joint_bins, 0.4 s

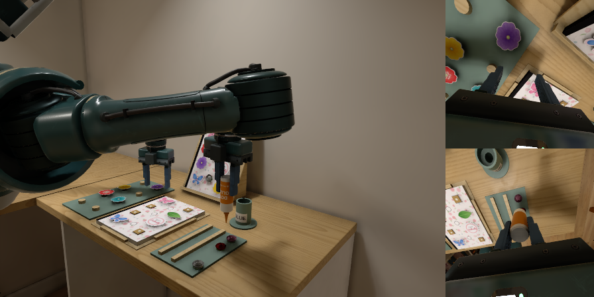R joints 107 58 -106 109 -82 85 -130, 434 -267 149, 1 0 -100, -1 -100 0, 30. L joints 87 23 -99 77 -91 79 -107, 533 108 48, 0 -1 -100, 33 -94 1, 66. Torso joints 361. Base. Camera -149 -717 419, 76 61 -23, 63 -78 2

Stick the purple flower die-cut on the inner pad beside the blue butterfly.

128 128 128 128 128 128 128 59 122 128 129 87 130 124 54 154 128 128 128 128
